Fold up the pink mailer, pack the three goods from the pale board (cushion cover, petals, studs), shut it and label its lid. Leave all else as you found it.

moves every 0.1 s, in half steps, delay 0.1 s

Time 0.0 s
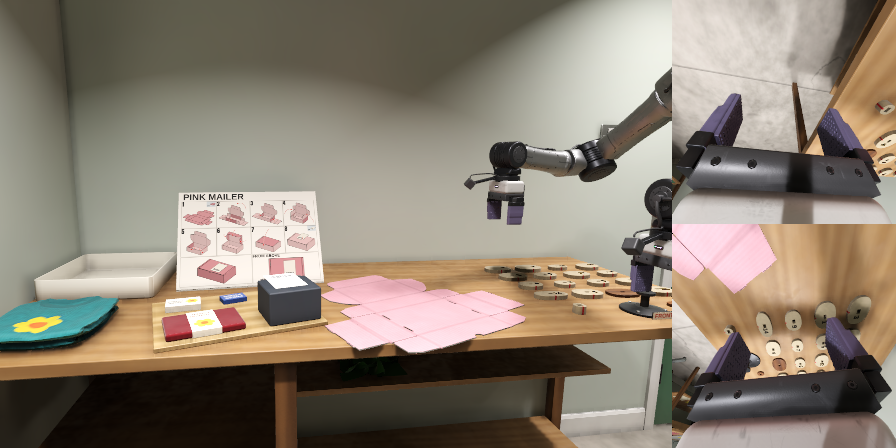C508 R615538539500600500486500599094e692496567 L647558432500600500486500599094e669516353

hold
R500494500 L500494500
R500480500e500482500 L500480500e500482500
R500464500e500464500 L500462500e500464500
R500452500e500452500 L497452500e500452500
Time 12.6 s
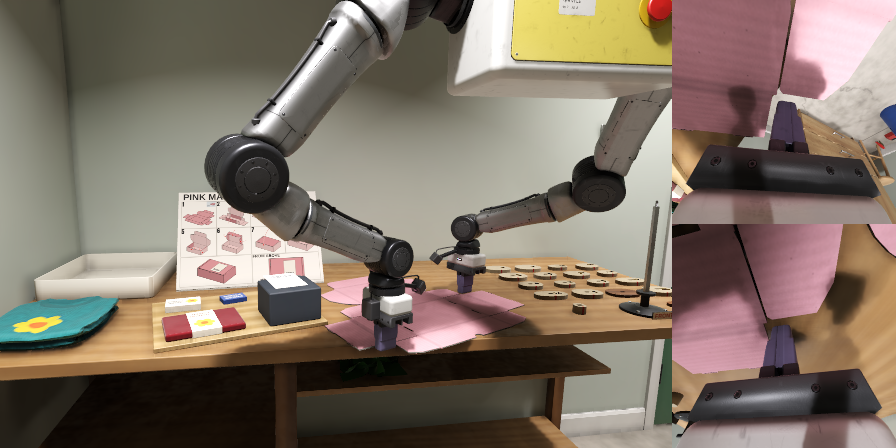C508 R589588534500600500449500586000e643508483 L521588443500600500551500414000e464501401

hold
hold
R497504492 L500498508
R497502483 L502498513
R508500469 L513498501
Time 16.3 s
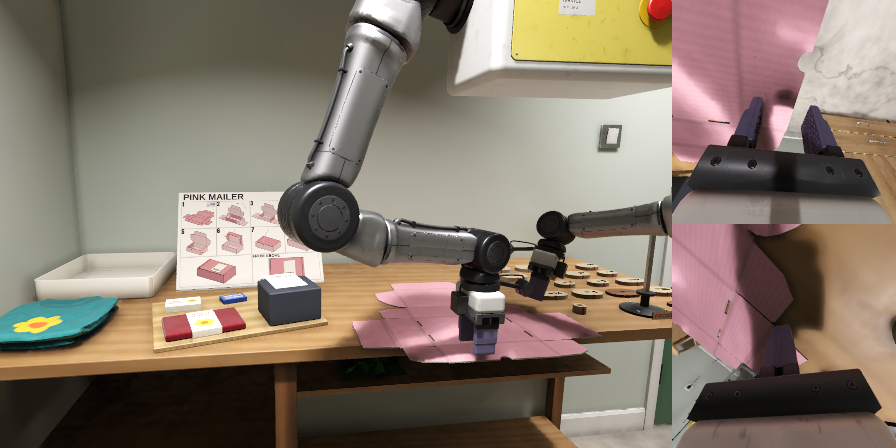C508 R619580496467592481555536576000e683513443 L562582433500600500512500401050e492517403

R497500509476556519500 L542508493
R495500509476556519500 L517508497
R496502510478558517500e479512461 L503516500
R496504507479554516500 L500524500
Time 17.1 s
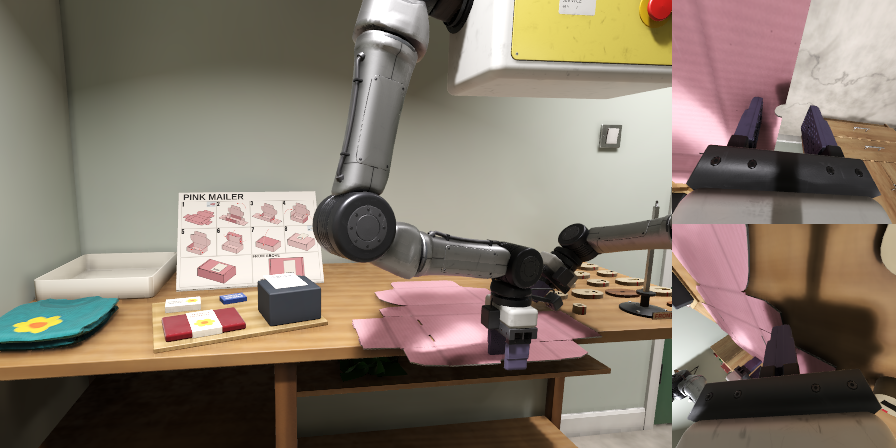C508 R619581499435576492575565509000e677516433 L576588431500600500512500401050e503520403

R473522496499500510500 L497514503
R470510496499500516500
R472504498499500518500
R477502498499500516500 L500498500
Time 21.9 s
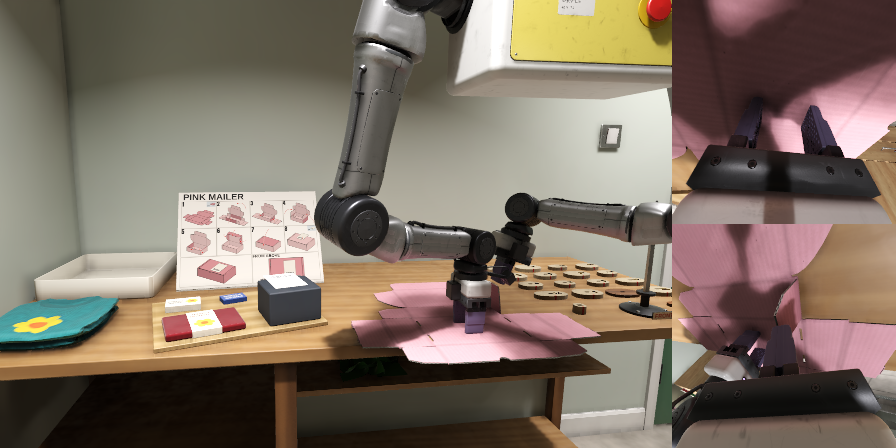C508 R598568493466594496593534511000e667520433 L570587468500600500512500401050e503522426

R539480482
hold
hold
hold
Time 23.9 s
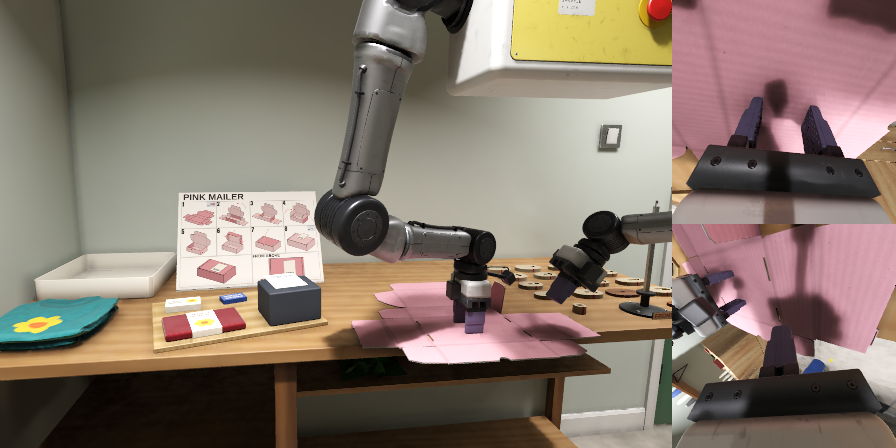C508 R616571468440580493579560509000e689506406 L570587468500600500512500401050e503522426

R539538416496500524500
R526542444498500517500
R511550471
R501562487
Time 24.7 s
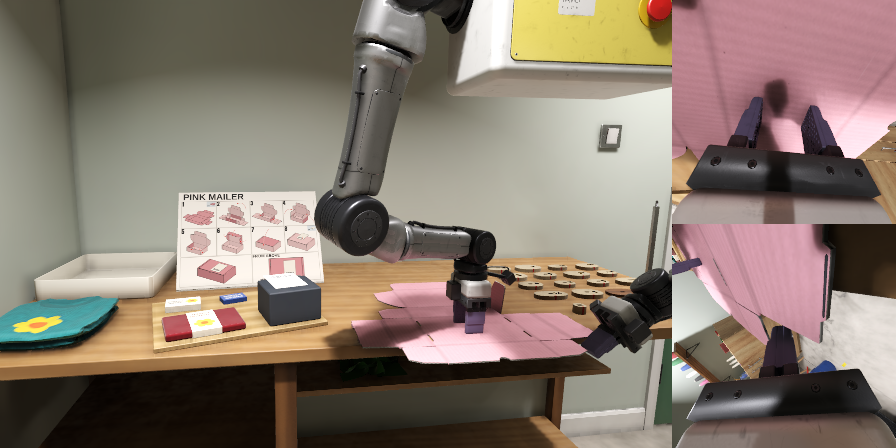C508 R624591446424564491564577507000e688504399 L570587468500600500512500401050e503522426

R457496495
R480476498
R499460499
R496452499
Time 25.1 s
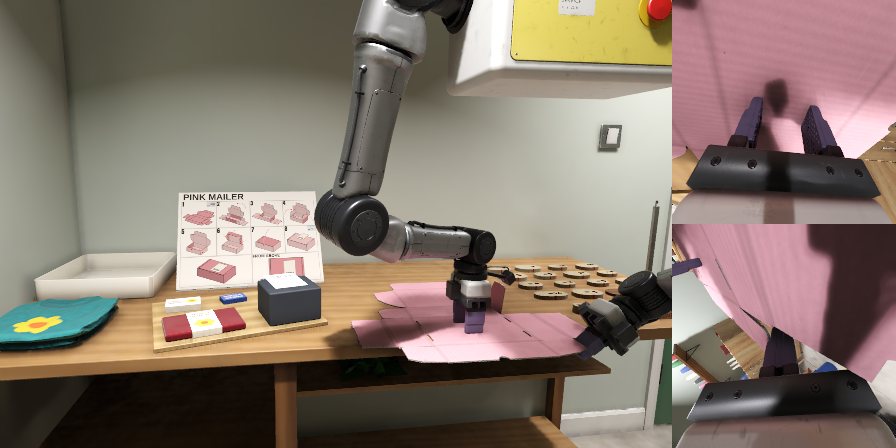C508 R617590445424564491564577507000e685505398 L570587468500600500512500401050e503522426

R487450496500498492500
R476450493502498474500
R462454494506500462500e477498464
R452464493507500455500e441512452
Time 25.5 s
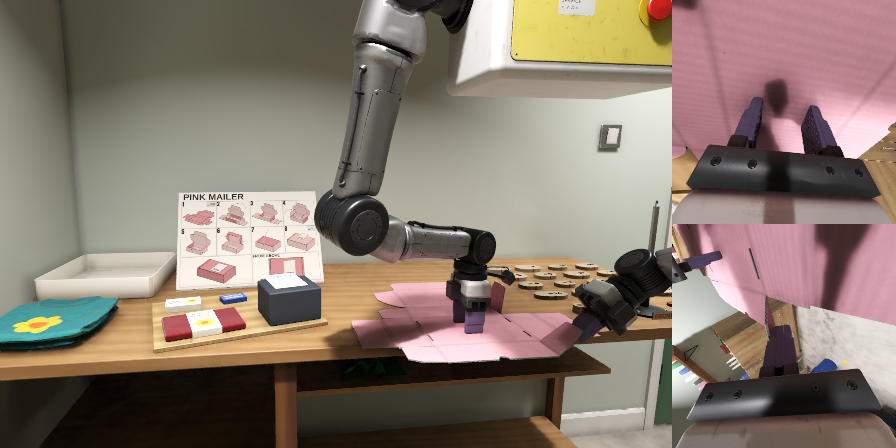C508 R614581445429570491570571508000e688502396 L570587468500600500512500401050e503522426

R446476493506500453500
R443490493507500452500
R445504494507502452500
R445516494506502453500
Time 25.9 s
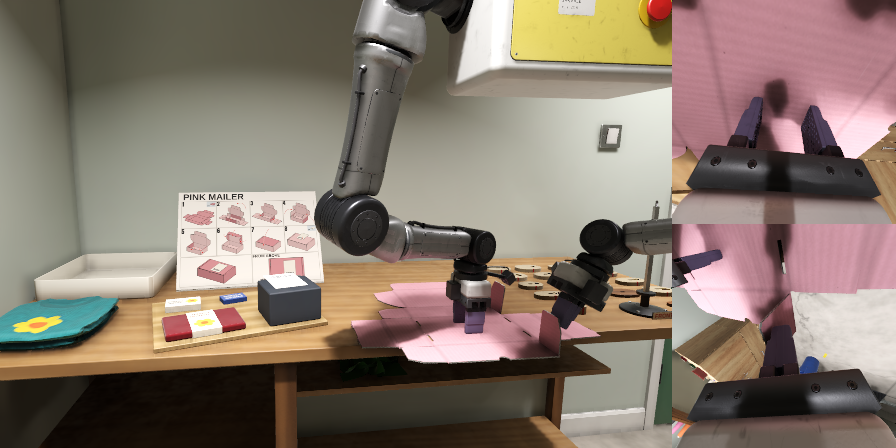C508 R603575443456589494589545511000e673506387 L570587468500600500512500401050e503522426

R449530496505500463500
R455548495502498480500
R469552495
R484538496
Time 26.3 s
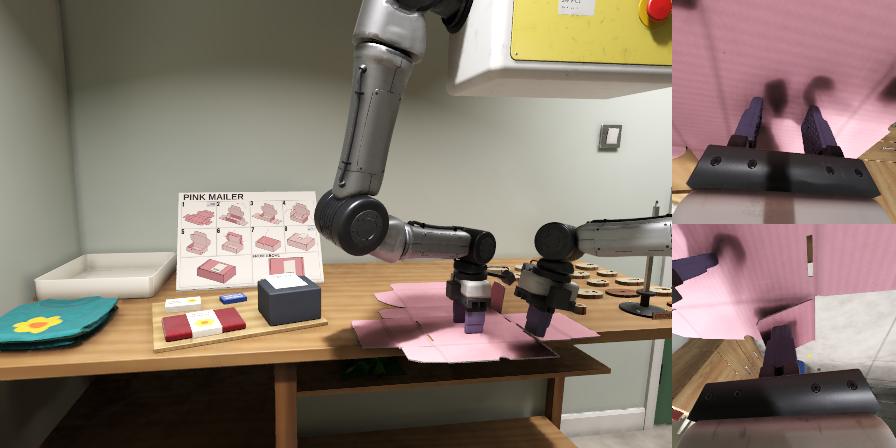C508 R593581442479598498597521511000e654511385 L570587468500600500512500401050e503522426

R496520499
R500510500
R504490501
R511462503
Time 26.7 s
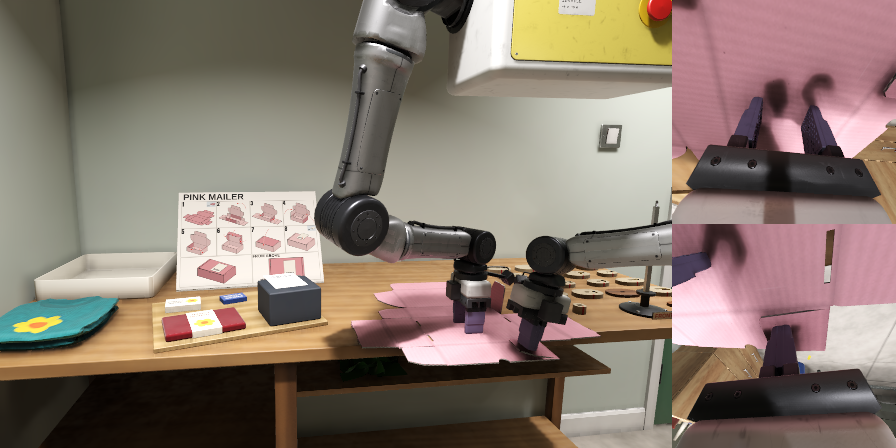C508 R590586442480598498597520512000e652512387 L570587468500600500512500401050e503522426

R524436504499500504500
R540428505497500511500
R562438504498500520500
R589452505496500524500
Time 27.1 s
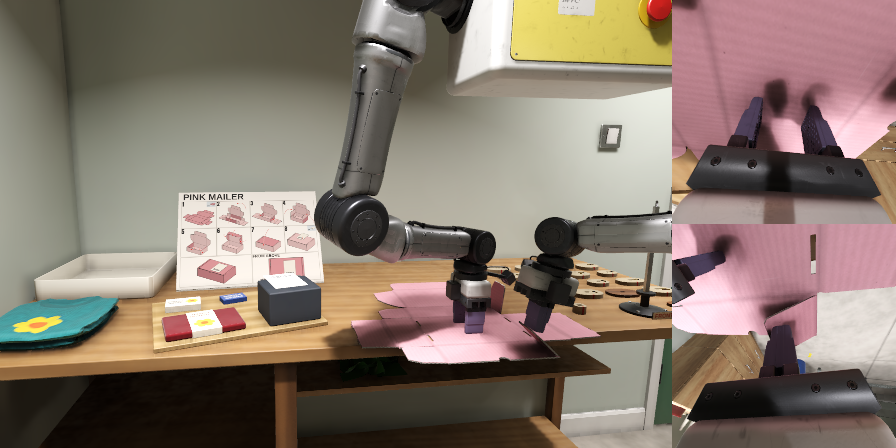C508 R594575442476597497596524511000e657509384 L570587468500600500512500401050e503522426

R601474508496500527500
R596496509498504528500
R582524509498510531500
R575554508498516534500
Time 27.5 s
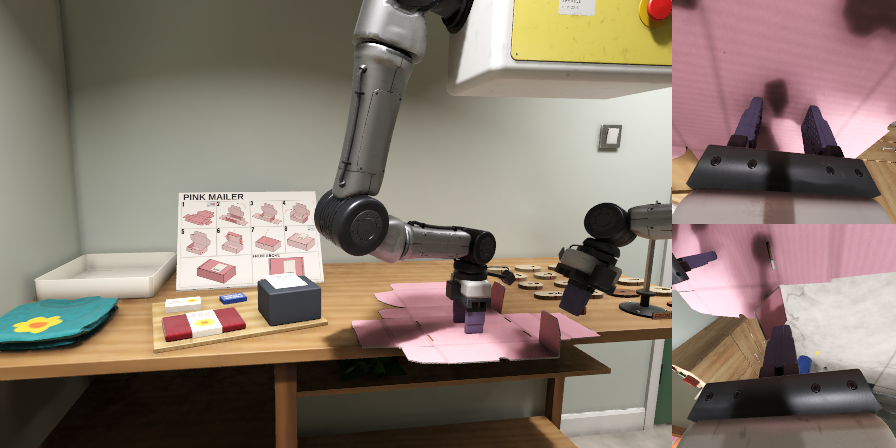C508 R612569444459591496590541510000e679501384 L570587468500600500512500401050e503522426

R570578511499520535500
R570588511499522535500e530498532
R565584513499522533500e498514520
R560578513501520531500e475526515
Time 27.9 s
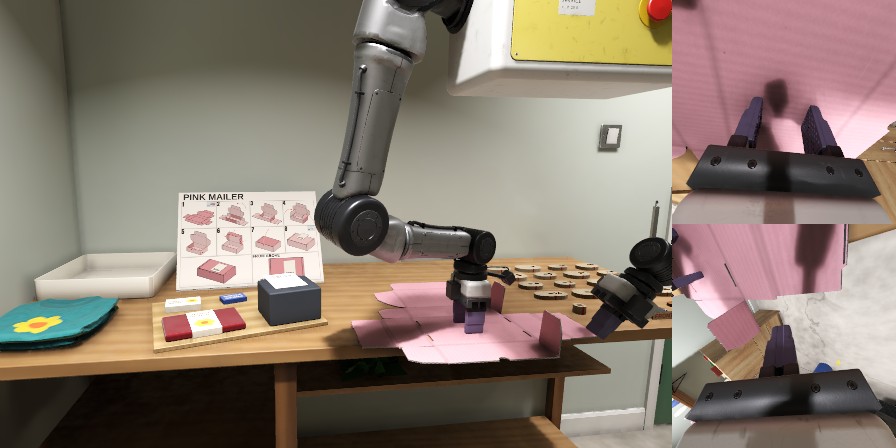C508 R627583446438578501578562499000e692497391 L570587468500600500512500401050e503522426

R541556515502514524500e473528516
R520528519502508513500
R502506530500502503500
R495498545
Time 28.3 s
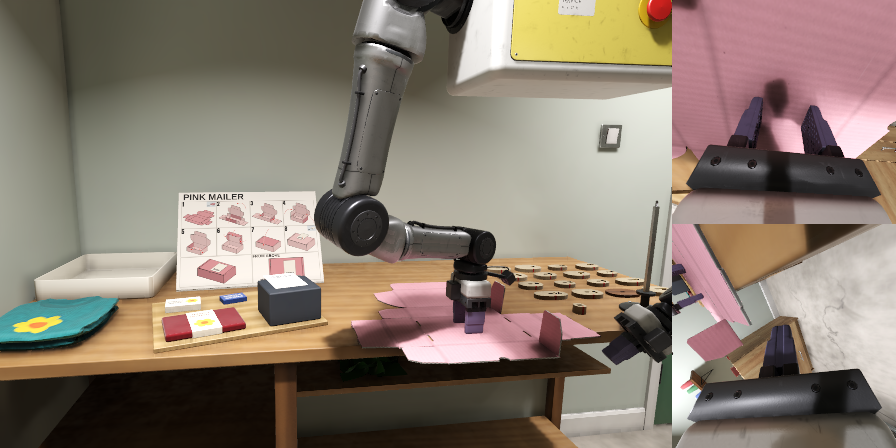C508 R636595448426567509566574492000e687502394 L570587468500600500512500401050e503522426

R495484545
R499458527
R497430506500494494500
R489408500498482484500
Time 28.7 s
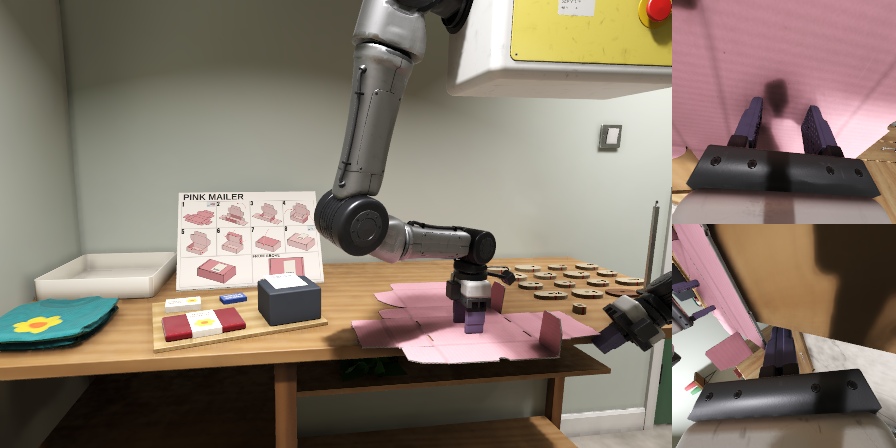C508 R635591456426567509566574492000e689502398 L570587468500600500512500401050e503522426

R473400499499472475500e554462516
R456404497501466467500e529482516
R440412493501472462500e494508506
R429422490503484459500e460530492
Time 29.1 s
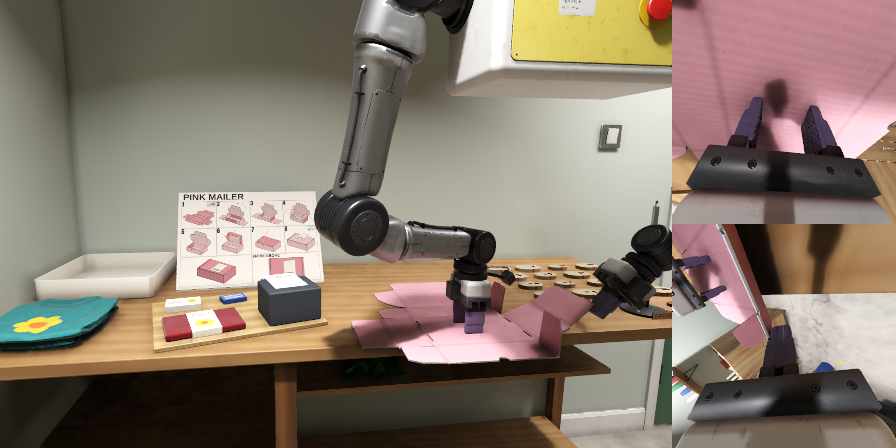C508 R630572456438578497578562504000e699495399 L570587468500600500512500401050e503522426

R421436491505494460500e430548483
R413450489505500463500
R415466491505500469500
R419480492504500476500
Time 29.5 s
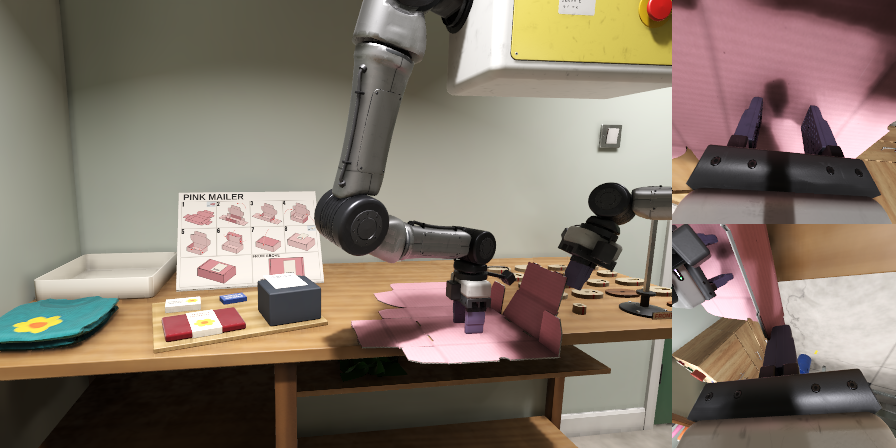C508 R617559454459591495590541511000e687503397 L570587468500600500512500401050e503522426

R447488488502500483500
R488490480
R529494467499500501500
R554498449497500511500
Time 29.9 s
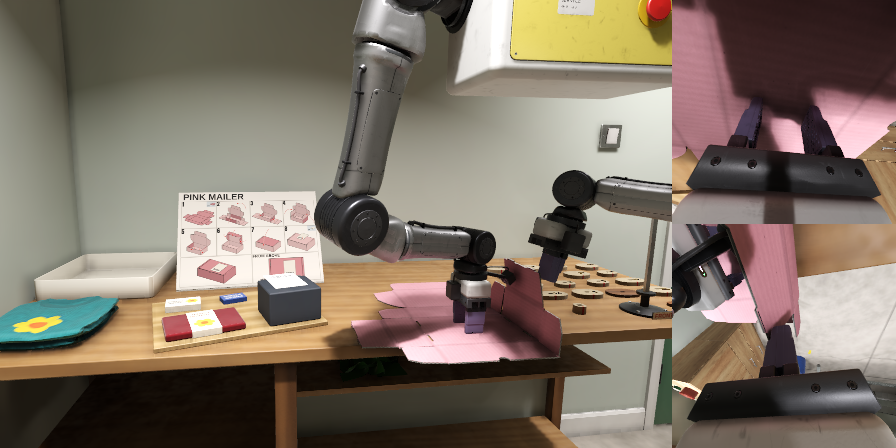C508 R603555452474597497596526511000e674510396 L570587468500600500512500401050e503522426

R543502447500490511540
R508508463504470501540
R476514482507456493540 L499502499
R466516487510452490540 L499478499
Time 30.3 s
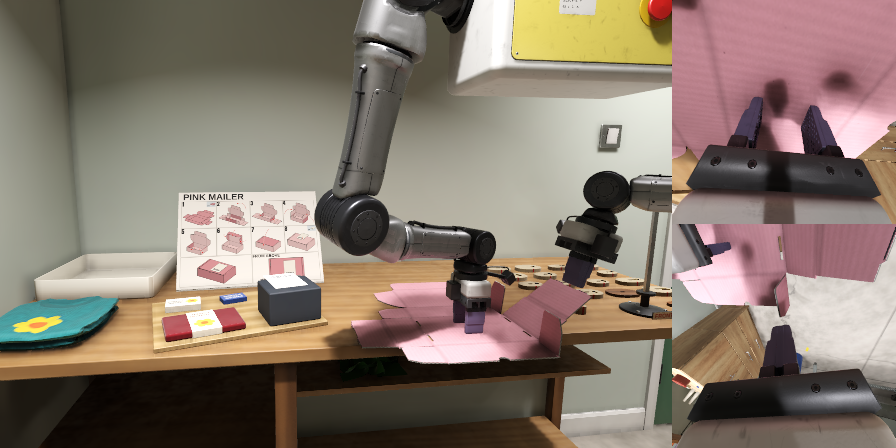C508 R610555442470595495593530520000e685502392 L570587468500600500512500401050e503522426

R474510486508464491540 L499464499
R486506492504480496540
R497502500501494499532 L500492500
hold
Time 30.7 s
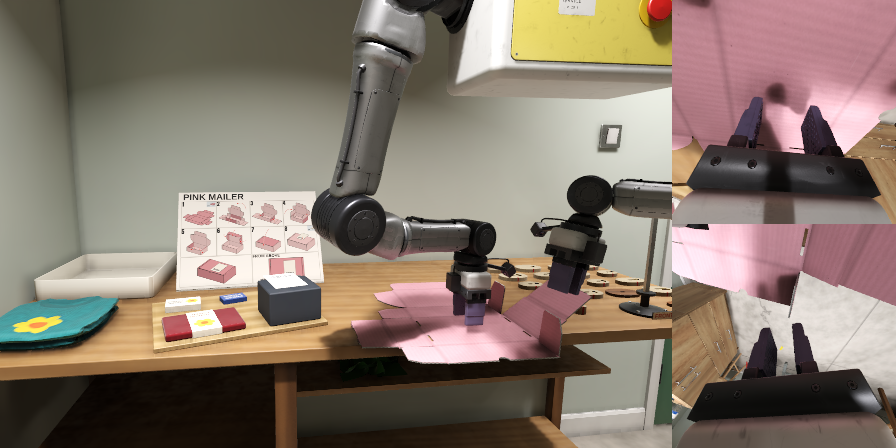C508 R604557440477597494587523544028e682506397 L570582468500600500512500401050e502521426

hold
hold
hold
hold
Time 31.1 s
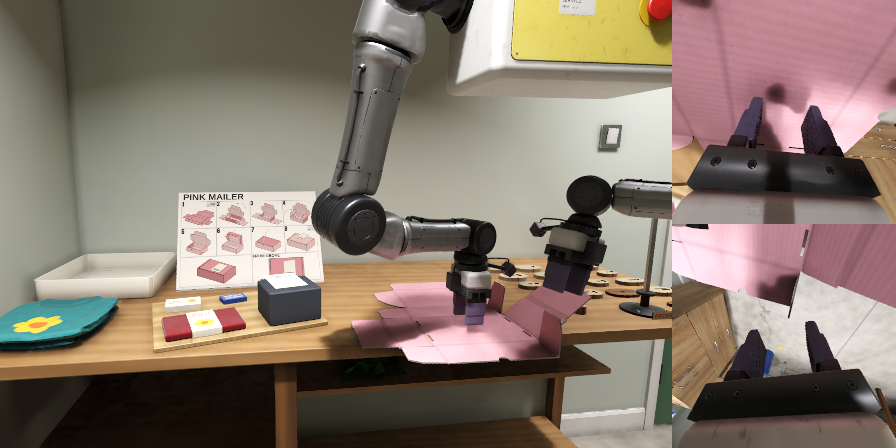C508 R605557440477597494587523545051e682506397 L570582468500600500512500401050e502521425

hold
hold
R497502500
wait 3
R487506493503482494500 L493482504500498500500
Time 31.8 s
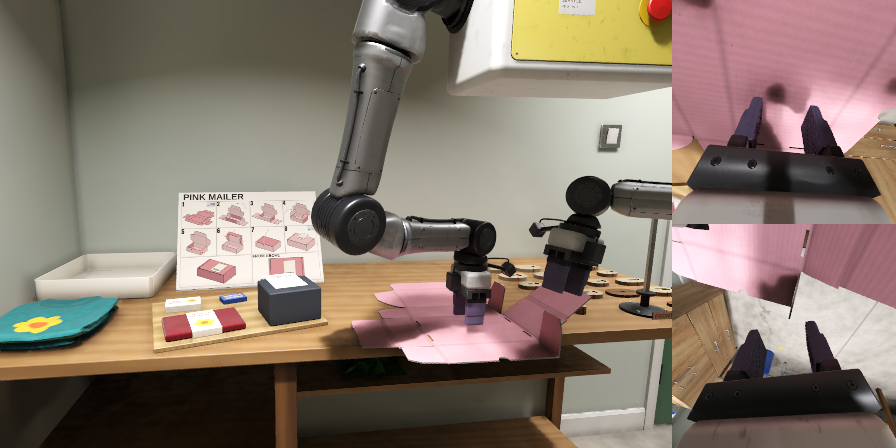C508 R604558440477597494587523544051e682506397 L570582468500600500512500401050e502521425

R473512488507462490500 L482466507500492497500
R463516487510454490500 L464464515498478493500
R463514487510452490500 L448472520497464486500
R467514485508452488500 L437478526495454482500
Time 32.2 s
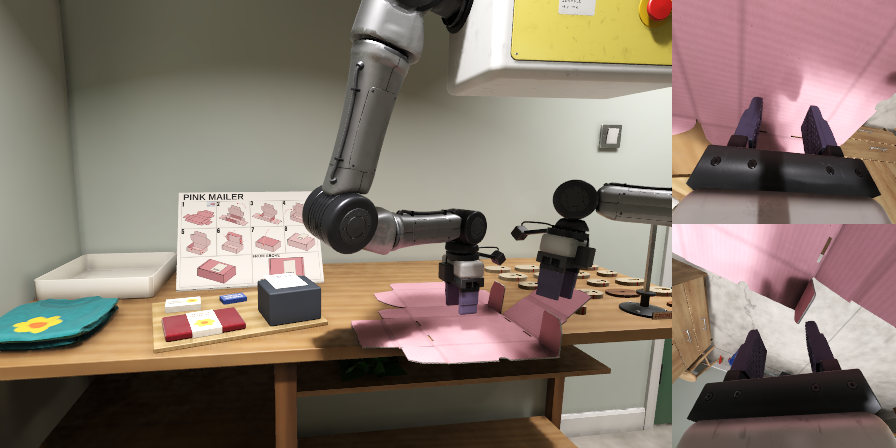C508 R600560439484598494576517562051e678510401 L566577470502600500519499402050e498520424

R467514485508452488500 L424480530497448480500
R466514487508454488500 L416480536497446480500
R469514487510454490500 L417480534495446479500
R471512489508460491500 L430484530495454482500
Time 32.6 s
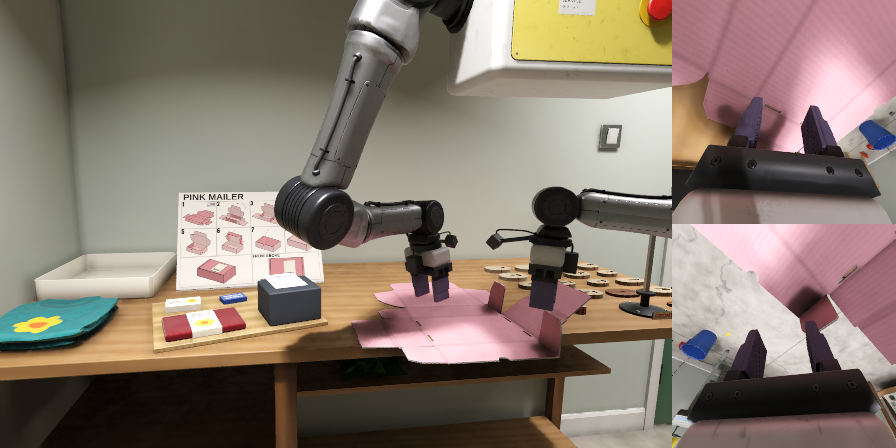C508 R592563435495600497548505587051e672515408 L549572477518598500555490417050e488517418

R480510492505470491500 L447488524497464486500
R489506495503484494500 L471492513498478493500
R496502499501494499500
hold
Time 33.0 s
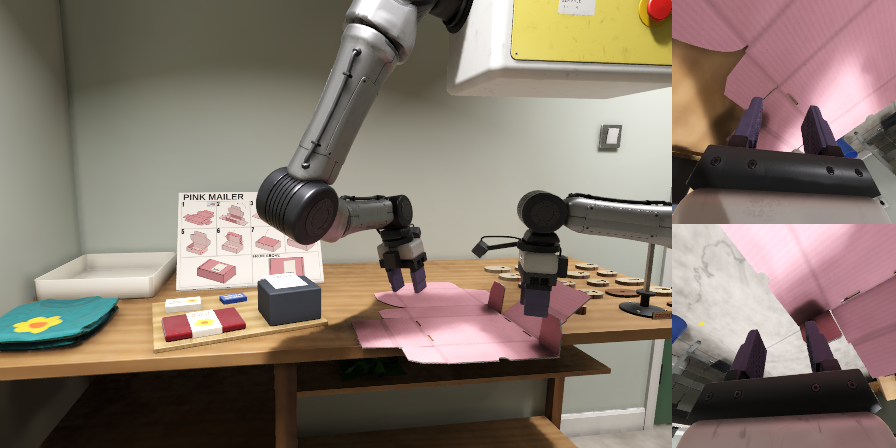C508 R588565434500600500531500595051e667518412 L540569481526597503571483432050e481514414

hold
hold
hold
R487518496500488500500 L489506503497490494460
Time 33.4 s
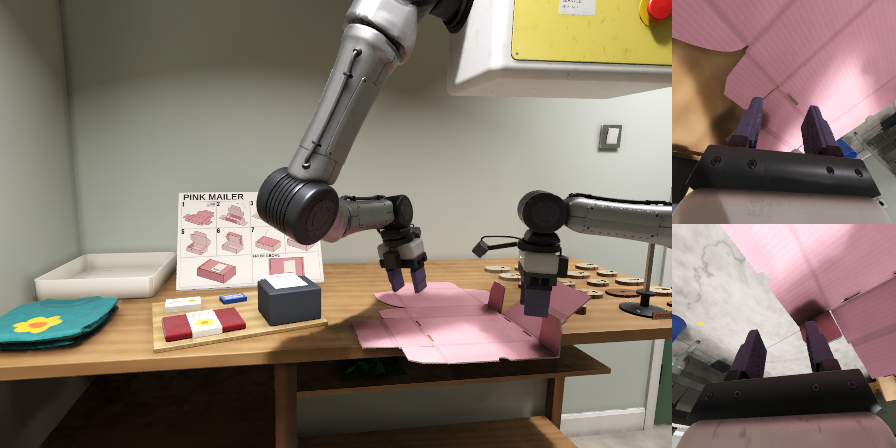C508 R588565434500600500531500595051e667518412 L540569481526597503571483432050e481514413

R473538494500474500500 L478512506491478489460
R456558491500460500500 L462518511484464482460
R450566491500454500500 L452520515480454478500
R455566493500456500500 L448522517478448474460
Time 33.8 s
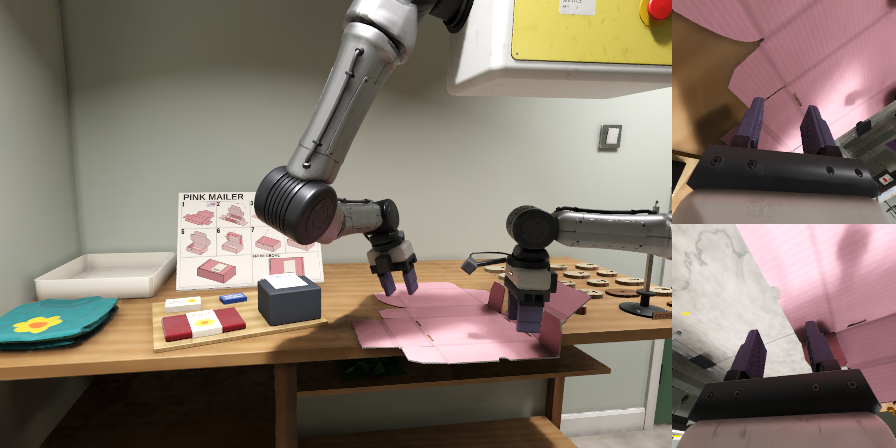C508 R582573433500600500511500599051e663520416 L535572483534594501580471447043e481514412

R463558492500462500500 L448522517478446474462
R477548495499478501500 L448524517478446474500
R491540497 L451522520478448474500
R499532501 L461520515483456478500
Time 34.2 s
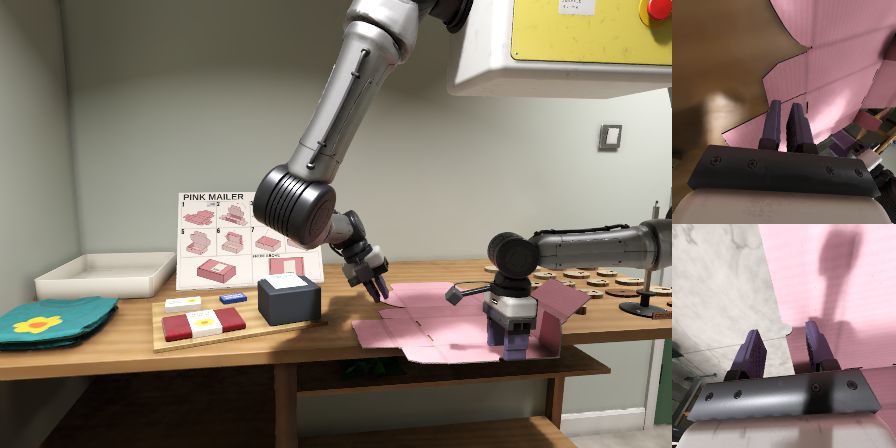C508 R576584432500600500489500599051e655522422 L525576486549587502586453481011e481513410

R501528501500500500500 L473518511485466483500
R500524503 L486518506491480492500
R500522503 L496520507497492497500
R500512503 L509526505
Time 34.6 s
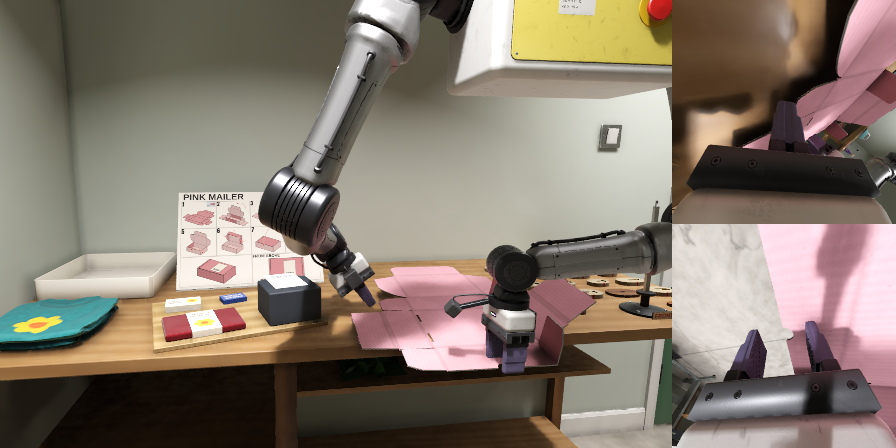C508 R575590432500600500489500599051e654522423 L519581489558581506581441509000e482514410

L517530502500500497500
L526522502501500490500
L528510505502500483500
L528502505502500483500
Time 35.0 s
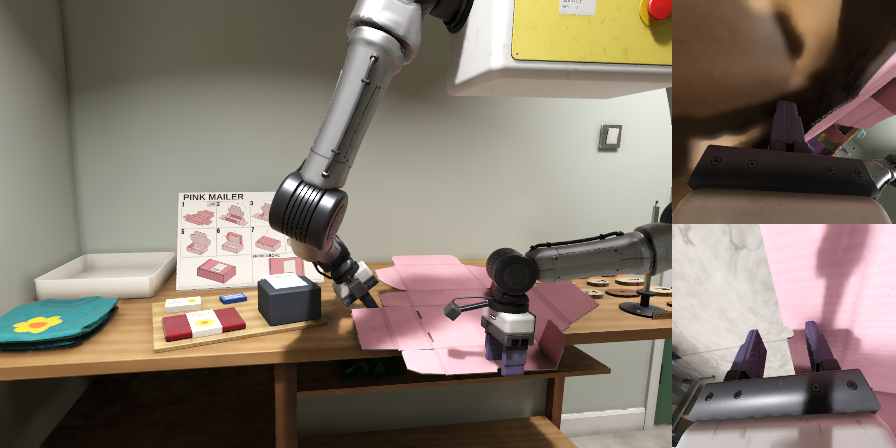C508 R575591432500600500489500599051e653523423 L522585489561579507579439509000e486516412

L524500504502500486500
R501490499 L516500501501500490500
R500478497
R500464497
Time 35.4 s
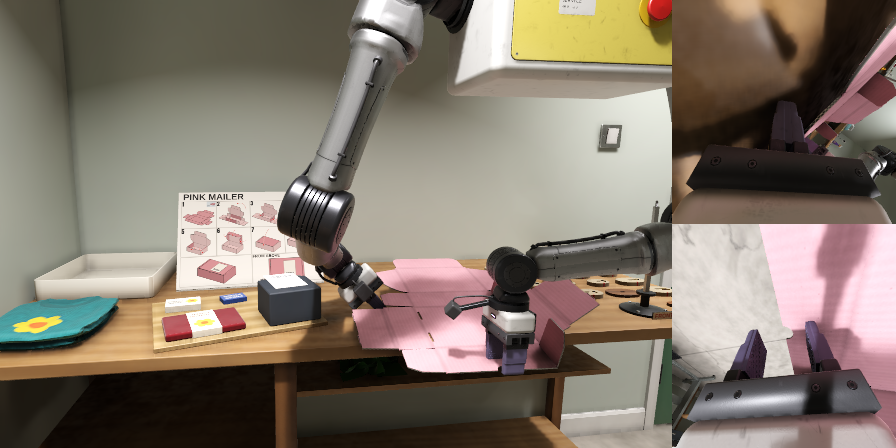C508 R576590432500600500489500599051e654522423 L527586490569572508571430508000e489517413

R500458500
R499464507
R499478516
R498488534
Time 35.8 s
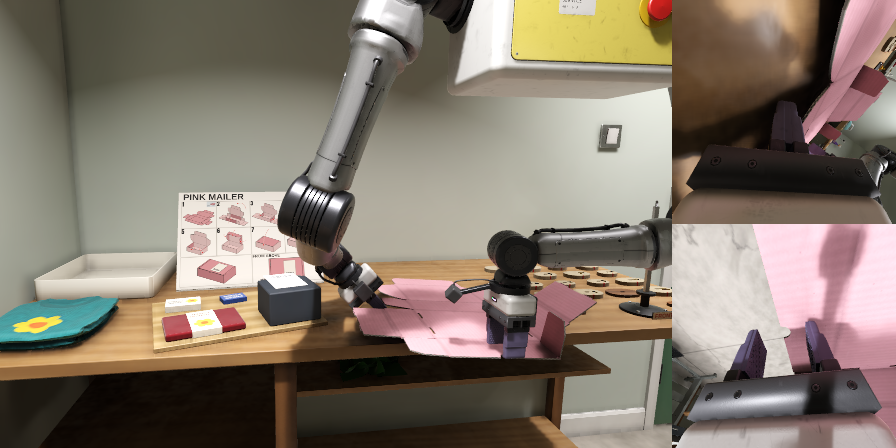C508 R575583432500600500489500599051e655522422 L527586490569572508571430508000e489517413

R497494555
R495496586
R491498608
R491498619
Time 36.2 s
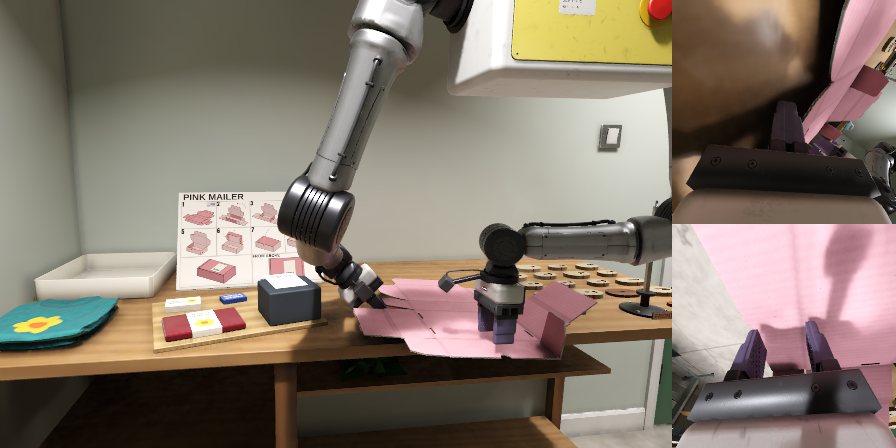C508 R575581443500600500489500599051e654523428 L527586490569572508571431508000e489517413

R491500613
R493500585
R497504552
R499508524
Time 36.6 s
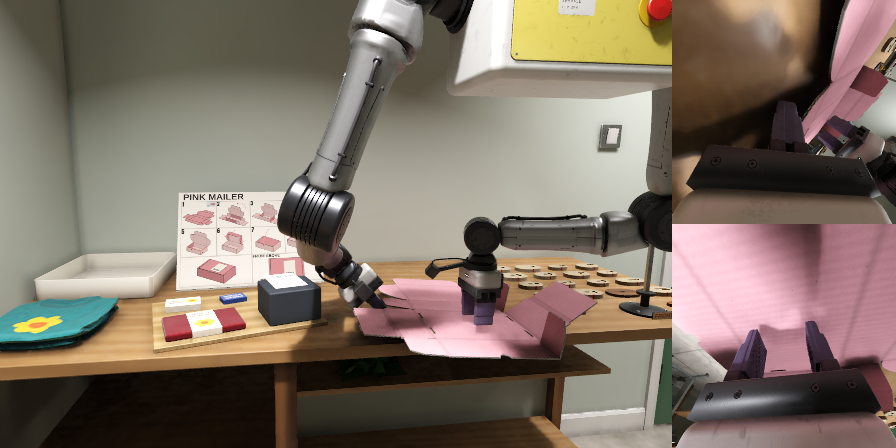C508 R573581465500600500489500599051e651523441 L527586490569572508571431508000e489517413

R500512511
R499518504
R500526500
R500524500
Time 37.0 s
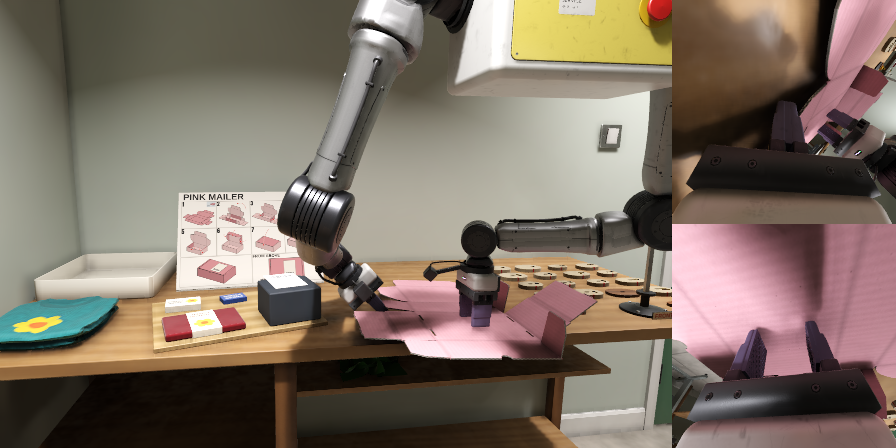C508 R573584469500600500489500599051e649523443 L527586490569572508571431508000e489517413

R500518500 L500498500
R500516500 L504488501
R500516500 L510474501500500503500
R501516499 L520464502499500516500e501500487
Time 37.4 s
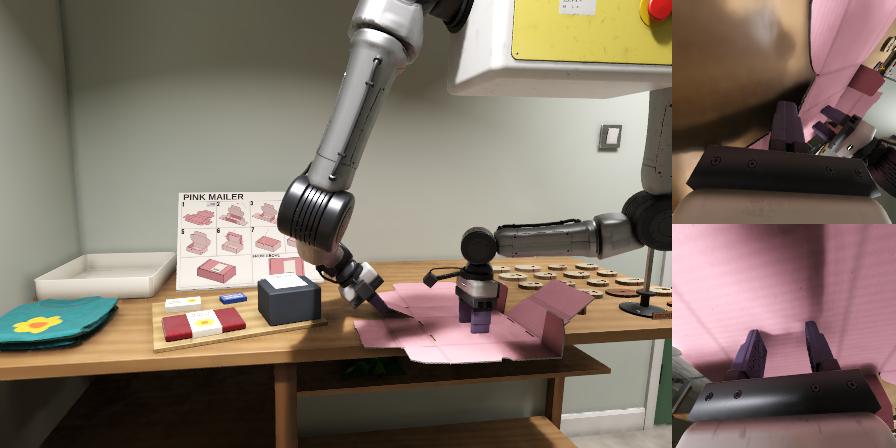C508 R573587469500600500489500599050e649523443 L527584490569572508572431508000e489517413

L530460504496500527500e504504490
L544462506495500537500e514508500
L552470506495500540500
L558482509495500540500
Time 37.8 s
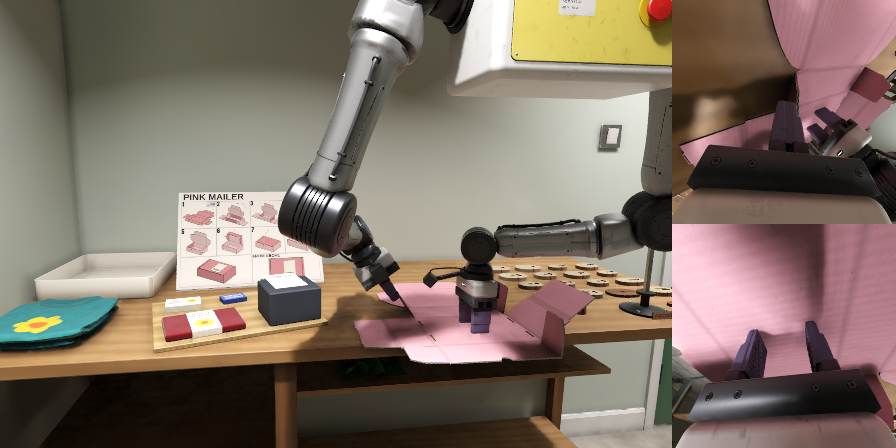C508 R573587469500600500489500599050e649523443 L533578490556583506582444509000e489518411

L558494509495500540500
L558508509495500540500
L554520507497500535500
L545532505498500523500
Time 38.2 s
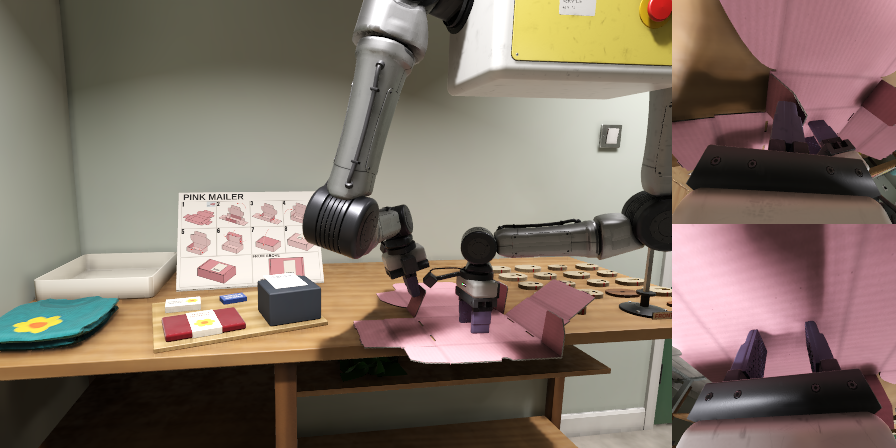C508 R573587469500600500489500599050e649523443 L546577492527596503596473511000e498521416

L535538503
L521536501
L511528500
L504516498
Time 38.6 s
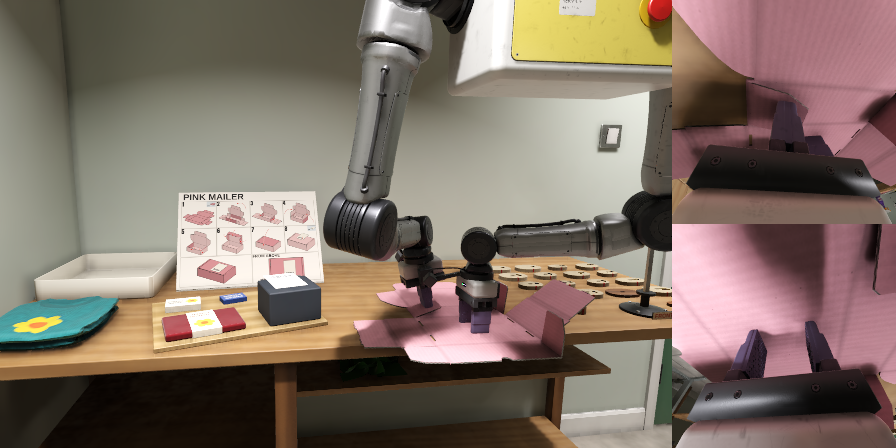C508 R573587469500600500489500599050e649523443 L553584493520598503597479511000e507523420

L500502500
L493476499
L483454498
L469438495500500494500
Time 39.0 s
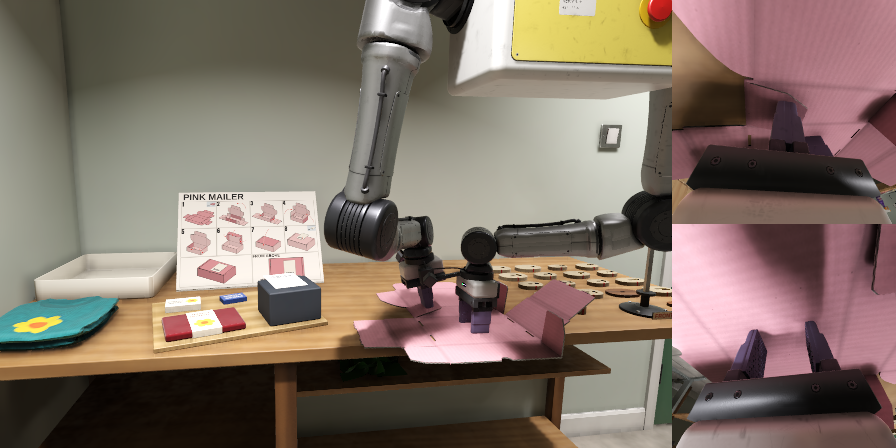C508 R573587469500600500489500599050e649523443 L553582493521598503597479511000e507523420

L456432491501500487500
L436438469501500479500
L422448445502500474500
L425458440502500474500
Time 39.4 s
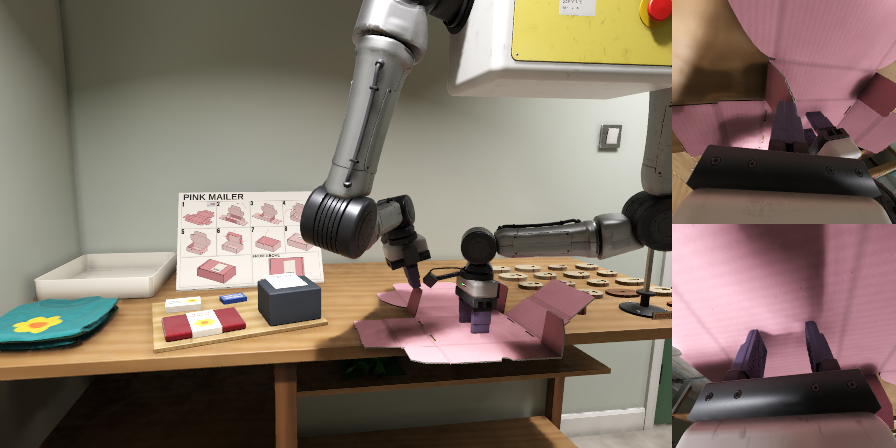C508 R573587469500600500489500599050e649523443 L543569489531595503594469511000e497521415

L442468450502500480500
L467482474503500489500
L487494488
hold
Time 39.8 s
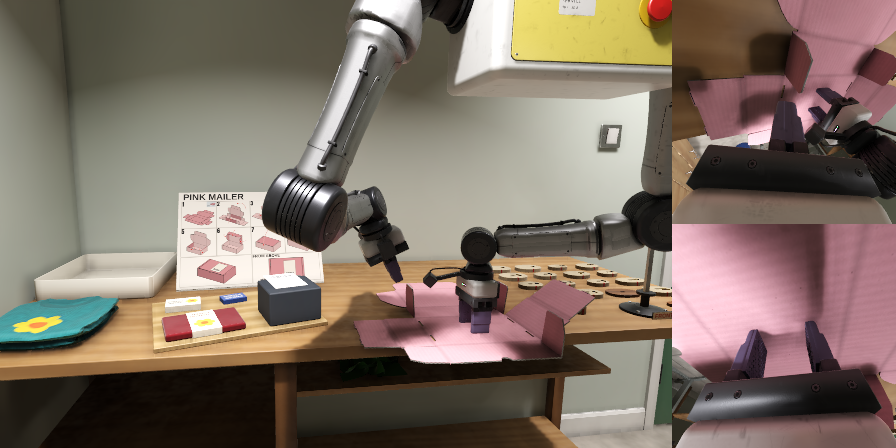C508 R573587469500600500489500599050e649523443 L533563481542591505590458510000e485515402

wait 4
L497500500
hold
hold
hold
L495510470500500492500
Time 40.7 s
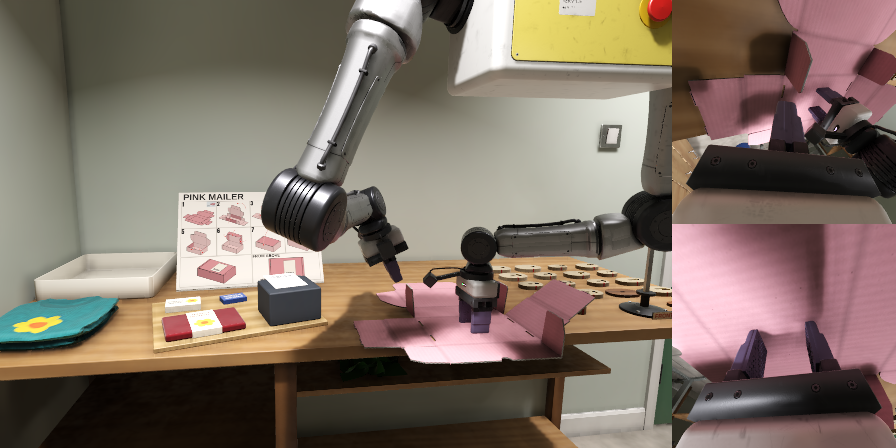C508 R573587469500600500489500599050e649523443 L532563481542591505590458510000e485514402

L492522439502500483500
L488532406502500474500
L486536393504500470500
L485540383502500469500e481450410
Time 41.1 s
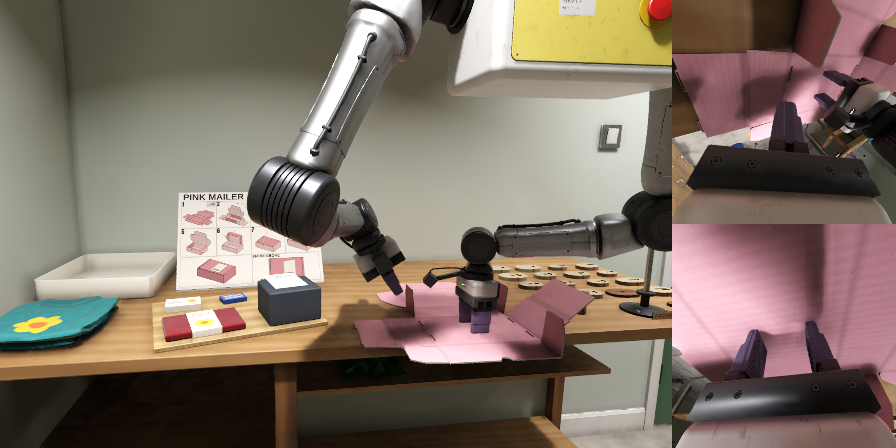C508 R573587469500600500489500599050e649523443 L531568467553584506584446509000e482510392

L483540384504500470500e487452418
L486538387504500470500e491456434
L485538397505502472500e497464448
L488540422504500479500
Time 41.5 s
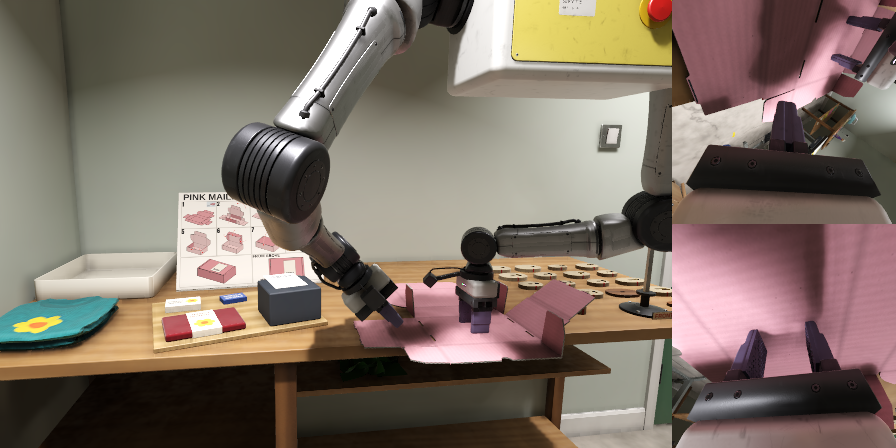C508 R573587469500600500489500599050e649523443 L527576444570571507570429508000e478500375

L495544453501500487500
L500556480
L503564494500502497500
L507550498
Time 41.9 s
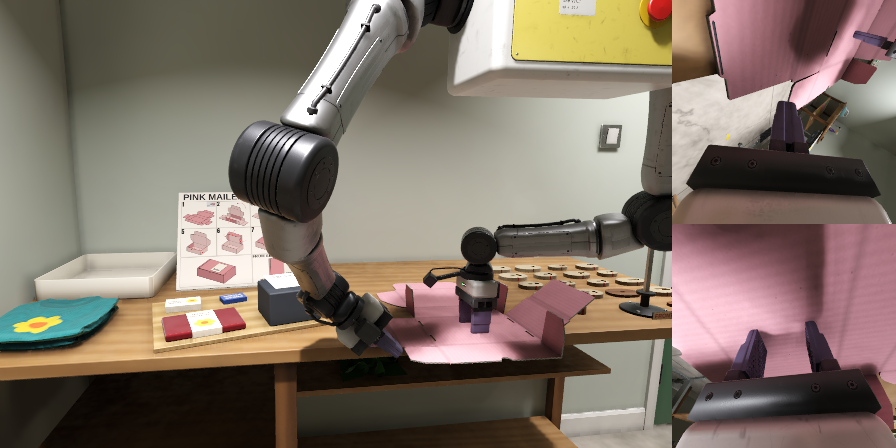C508 R573587469500600500489500599050e649523443 L526587435576564508564423507000e481500372

L516530501
L533514503
L548504505
L533484503
